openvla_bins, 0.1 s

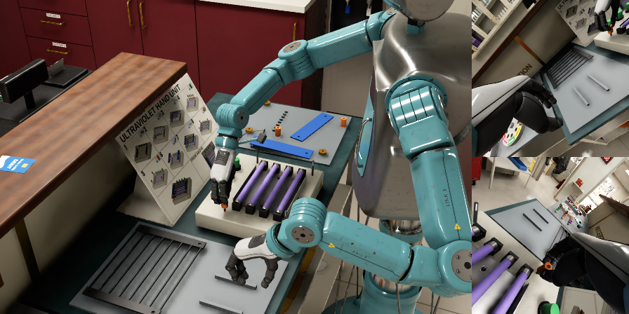R -31 111 1562, 2 83 55, -39 52 -76, 10, tips 15 34 124, 24 59 125, 6 59 125. L 37 251 1177, 2 83 56, 94 18 -29, 30, tips 15 -24 124, 23 -69 125, 7 -70 125. Base. Camera 1070, -2 -83 -56

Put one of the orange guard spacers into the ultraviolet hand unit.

128 131 130 128 128 128 0 128 124 129 129 130 128 128 131 129 128 128 128 128 128 128 79 128 128 128 128 128 128 128 128 128 128 128 128
